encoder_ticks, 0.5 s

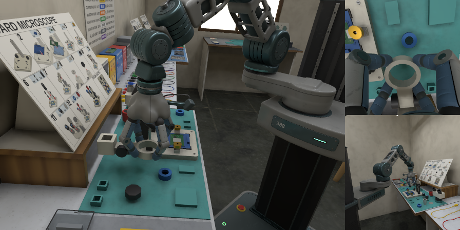R joints 83 -77 43 85 0 52 0, 532 -210 860, 0 0 -100, 99 -10 0, 57, tips 0 -38 156, 38 0 157, 0 38 157, -38 0 157. Torso joints 590. Base. Camera 868 204 1215, -64 -63 -43, -72 69 7
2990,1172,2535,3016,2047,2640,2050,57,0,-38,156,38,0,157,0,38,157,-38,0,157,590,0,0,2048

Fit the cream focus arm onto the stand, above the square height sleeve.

3077,1045,2317,3197,2051,2677,2086,42,0,-7,142,-7,0,131,0,-8,131,10,0,129,590,0,0,2048
